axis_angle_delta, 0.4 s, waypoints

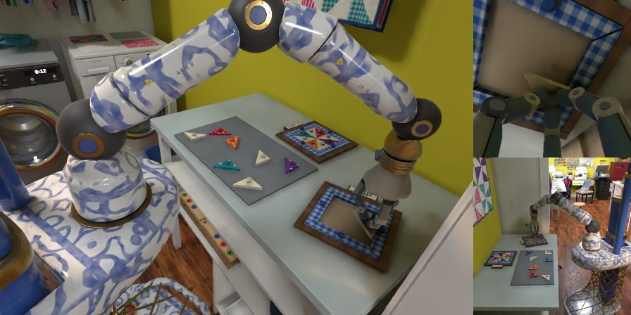R 380 -475 57, 1 0 -100, -16 -99 0, 9, tips 0 -13 146, 12 6 146, -10 6 146. Base. Camera -168 -445 520, 70 43 -57, 55 -83 4

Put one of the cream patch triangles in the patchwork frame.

position: 0.0 0.0 -0.4; rotation: 0.20 0.11 -0.97 0.1; gripper: 0.0; thumb: 0.0 0.4 -0.2; index: -0.6 -0.2 -0.3; middle: 0.6 -0.3 -0.3
base: 0.0 0.0 0.0
